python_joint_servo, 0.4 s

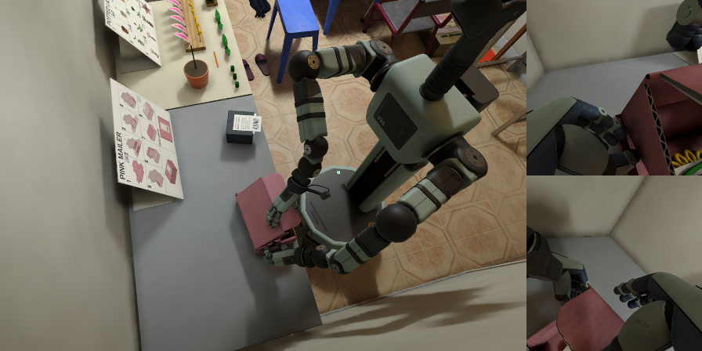R joints 111 4 61 97 43 24 -1, 526 85 185, 5 29 -96, 99 12 9, 81, tips 14 -16 101, 18 89 104, 3 90 106, -10 90 102. L joints 105 10 -4 86 -38 20 9, 593 138 82, 8 -64 -76, -99 -10 -2, 16, tips 17 -25 104, 18 -51 104, 3 -57 105, -11 -58 102. Torso joints 779. Base. Camera 752 297 1161, -21 -35 -91, -90 43 4
right.servo_j([1.934, 0.067, 1.068, 1.697, 0.749, 0.422, -0.017])
right.gripper.move(0.081)
right.move_thumb(0.014, -0.016, 0.101)
right.move_index(0.018, 0.089, 0.104)
right.move_middle(0.003, 0.090, 0.106)
right.move_ring(-0.010, 0.090, 0.102)
left.servo_j([1.841, 0.182, -0.063, 1.502, -0.661, 0.347, 0.151])
left.gripper.move(0.016)
left.move_thumb(0.017, -0.025, 0.104)
left.move_index(0.018, -0.051, 0.104)
left.move_middle(0.003, -0.057, 0.105)
left.move_ring(-0.011, -0.058, 0.102)
torso.move(0.779)
base.move(0.000, 0.000, 0.000)

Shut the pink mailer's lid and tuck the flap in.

right.servo_j([1.856, 0.010, 0.975, 1.744, 0.688, 0.744, -0.031])
right.gripper.move(0.074)
right.move_thumb(0.012, -0.006, 0.105)
right.move_index(0.017, 0.089, 0.104)
left.servo_j([1.828, 0.178, -0.061, 1.490, -0.652, 0.340, 0.156])
left.gripper.move(0.022)
left.move_thumb(0.013, -0.023, 0.104)
left.move_index(0.018, -0.057, 0.105)
left.move_ring(-0.010, -0.058, 0.102)
torso.move(0.777)
